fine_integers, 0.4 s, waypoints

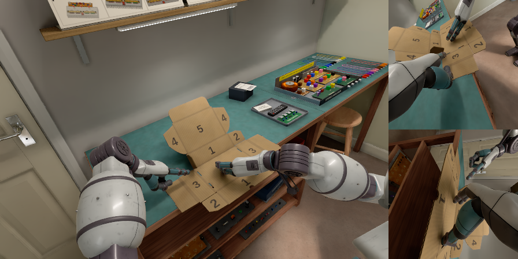R 608 62 821, 72 -34 -61, 46 88 5, 114, tips 22 -9 152, 30 121 156, 6 130 155. L 675 379 835, -2 12 -99, -17 98 12, 0, tips 34 -100 110, 38 -183 113, 8 -50 80. Base. Camera 159 499 1431, 72 -42 -56, -57 -82 -11
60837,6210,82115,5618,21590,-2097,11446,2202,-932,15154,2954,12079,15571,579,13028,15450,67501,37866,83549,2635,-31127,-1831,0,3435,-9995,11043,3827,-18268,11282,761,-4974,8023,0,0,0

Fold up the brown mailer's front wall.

60886,5982,81452,5578,21678,-2345,9954,2596,-880,15200,3266,11125,15757,572,13023,15453,66949,38771,83390,1876,-31242,-1546,0,3425,-9982,11056,3810,-18176,11448,762,-4931,8059,2,0,0
